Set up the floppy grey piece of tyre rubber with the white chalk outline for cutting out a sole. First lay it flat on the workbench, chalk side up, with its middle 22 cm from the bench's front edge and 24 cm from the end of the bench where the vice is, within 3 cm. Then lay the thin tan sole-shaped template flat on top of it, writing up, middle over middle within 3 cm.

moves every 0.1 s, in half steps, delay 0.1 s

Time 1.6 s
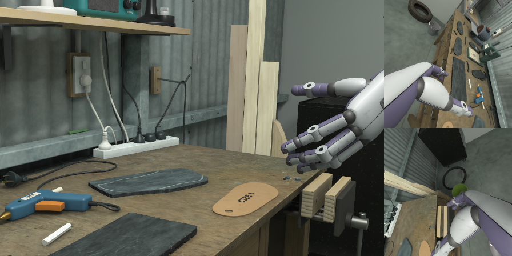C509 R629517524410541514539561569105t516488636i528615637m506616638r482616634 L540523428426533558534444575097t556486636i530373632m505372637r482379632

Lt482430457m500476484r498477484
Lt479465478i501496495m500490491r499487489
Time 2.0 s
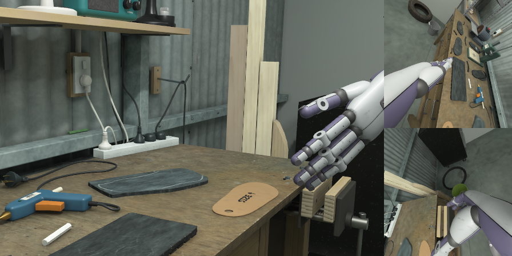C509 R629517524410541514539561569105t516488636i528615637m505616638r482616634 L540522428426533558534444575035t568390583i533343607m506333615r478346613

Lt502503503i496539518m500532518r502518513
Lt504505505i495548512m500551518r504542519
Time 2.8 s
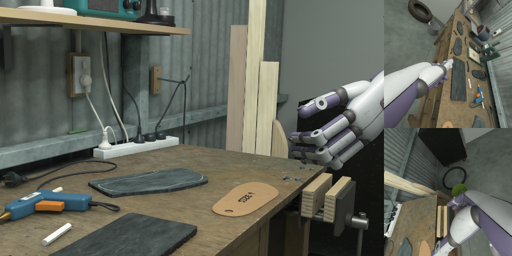C509 R629517524410541514539561569105t516488636i528615637m506616638r482616634 L540522428426533558534444575000t571395588i527401626m506395634r484400628

L492508516491508505500r500501500
L483514527485514508500
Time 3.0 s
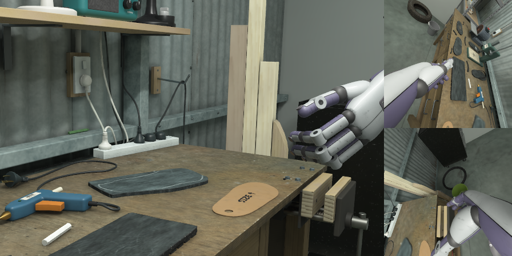C509 R629517524410541514539561569105t516488636i528615637m506616638r482616634 L540523429426533559535445576000t571395588i527402626m505397633r484404627

L478516536481518510500
L476518542477520512500
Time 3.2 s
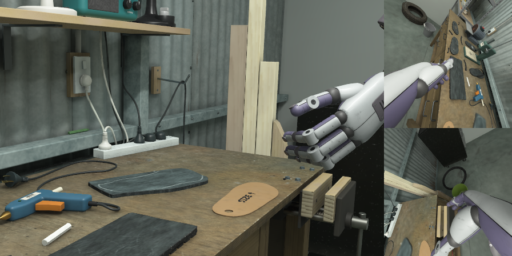C509 R629517524410541514539561569105t516488636i528615637m506616638r482616634 L538524432428534561541450577000t571395588i527402626m506397633r484404627

L474520546476522514500
L473520545476522514500
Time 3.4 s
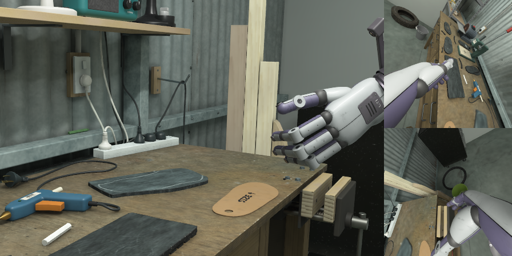C509 R629517524410541514539561569105t516488636i528615637m506616638r482616634 L536526436431536563549459577000t571395588i527402626m505397633r484404627

L473520545476522514500
L473520545477522515500
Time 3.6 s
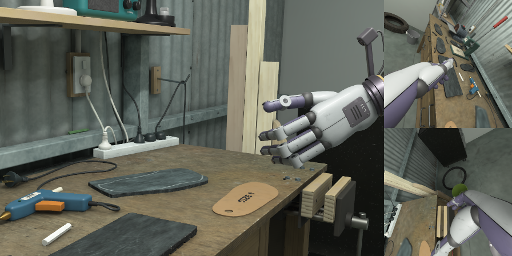C509 R629517524410541514539561569105t516488636i528615637m505616638r482616634 L533529442435539565557469576000t571395588i527402626m506397633r484404627

L474520546477524515500
L476518545476522514500
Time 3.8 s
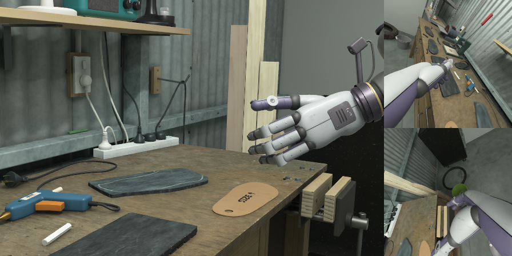C509 R629517524410541514539561569105t516488636i528615637m505616638r482616634 L530531447438541567565479573000t571395588i527402626m505397633r484404627

L473518545476522514500
L474518546477522512500
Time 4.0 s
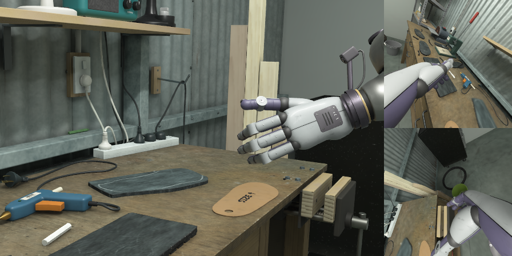C509 R629517524410541514539561569105t516488636i528615637m506616638r482616634 L528533452442545568572489568000t571395588i527402626m506397633r484404627

L474520546477522512500
L474518546477522515500
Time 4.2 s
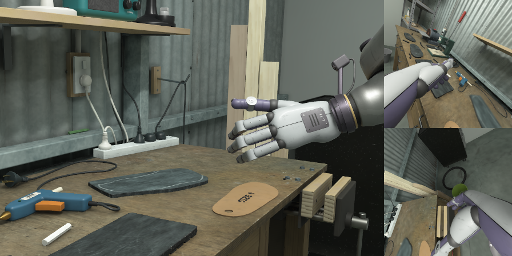C509 R629517524410541514539561569105t516488636i528615637m506616638r482616634 L525536457446548569578499562000t571395588i527402626m506397633r484404627

L473518545477522515500
L474518546476522514500
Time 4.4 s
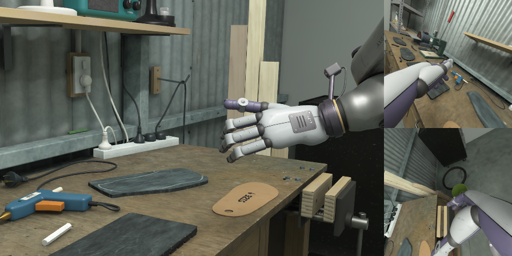C509 R629517524410541514539561569105t516488636i528615637m505616638r482616634 L522538462449552569583508555000t571395588i527402626m506397633r484404627

L474520546476522514500
L473518548476522514500
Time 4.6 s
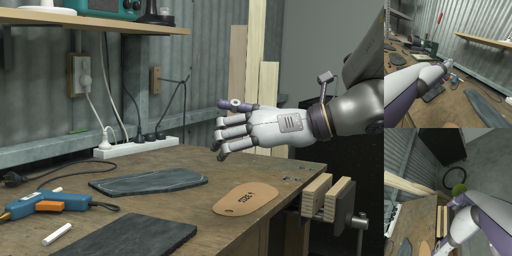C509 R629517524410541514539561569105t516488636i528615637m506616638r482616634 L519540467452556568587517547000t571395588i527402626m505397633r484404627

L473518545476522514500
L473518548477522515500
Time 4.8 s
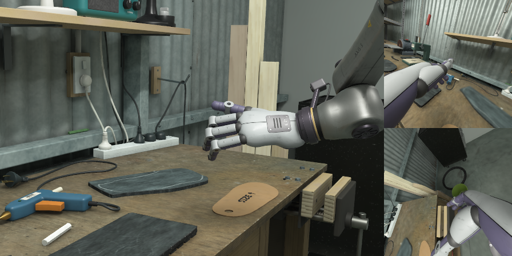C509 R629517524410541514539561569105t516488636i528615637m506616638r482616634 L517543473455560567589526537000t571395588i527402626m506397633r484404627

L474520546479522513500
L474520546477522512500
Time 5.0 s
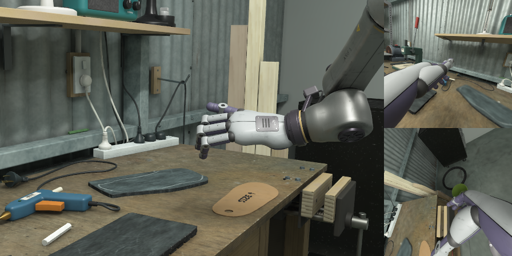C509 R629517524410541514539561569105t516488636i528615637m505616638r482616634 L514545478458563565590534526000t571395588i527402626m505397633r484404627

L474518546476522514500
L475518549477522515500
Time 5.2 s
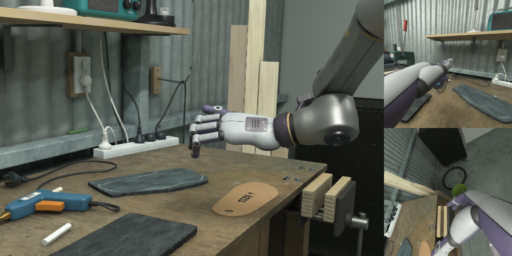C509 R629517524410541514539561569105t516488636i528615637m506616638r482616634 L511547483460567563590540515000t571395588i527402626m505397633r484404627

L474518546479522513500
L473518548476522514500
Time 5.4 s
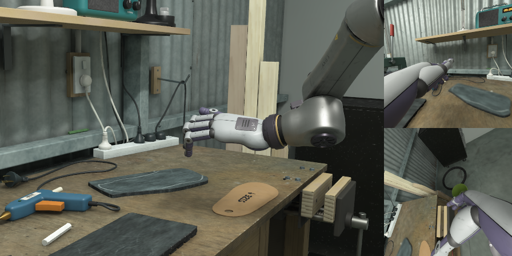C509 R629517524410541514539561569105t516488636i528615637m505616638r482616634 L508550488462570560589546503000t571395588i527402626m505397633r484404627

L474518546476522514500
L476520548479522513500
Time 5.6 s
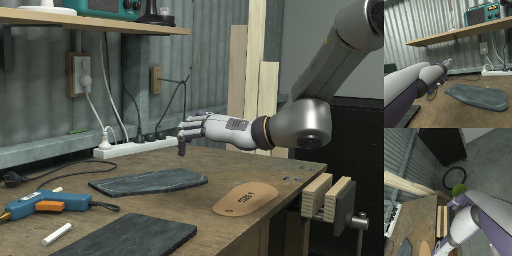C509 R629517524410541514539561569105t516488636i528615637m506616638r482616634 L505552493463574556586550491000t571395588i527402626m506397633r484404627

L475518549479522513500
L475518549476522514500
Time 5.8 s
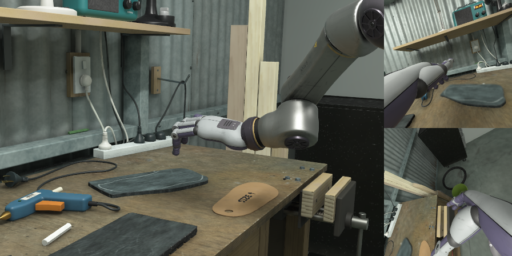C509 R629517524410541514539561569105t516488636i528615637m506616638r482616634 L503554498464577553582553480000t571395588i527402626m505397633r484404627

L473518548476522514500
L476520548477524515500
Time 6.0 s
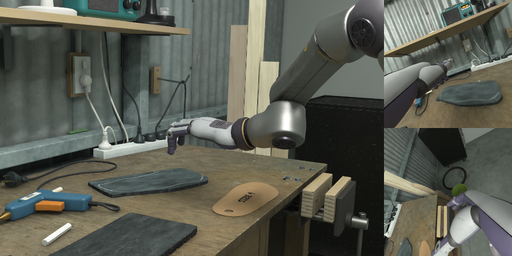C509 R629517524410541514539561569105t516488636i528615637m506616638r482616634 L500557504464580548577554468000t571395588i527402626m506397633r484404627

L475520549477524515500
L473526551480520512500
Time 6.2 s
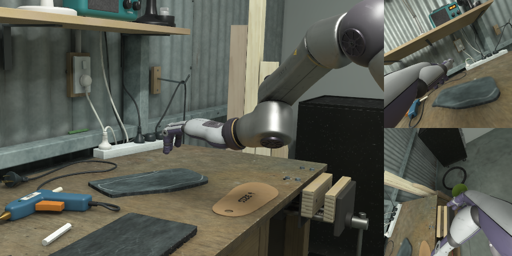C509 R629517524410541514539561569105t516488636i528615637m505616638r482616634 L497559509464582544571555456000t571395588i527402626m506397633r484404627

L470538558482516509500
L472542552489510507500
